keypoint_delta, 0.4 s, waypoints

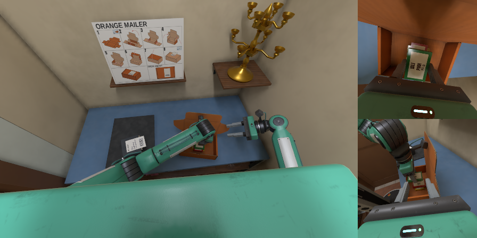R 264 612 343, -88 47 11, 12 0 99, 45. L 124 739 336, 2 99 14, 99 0 -13, 58. Base. Head -5 56. Camera 1703, 0 83 56, 100 0 0

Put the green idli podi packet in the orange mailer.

R500500500 L501537508489500502512500499 B500500500 E500500
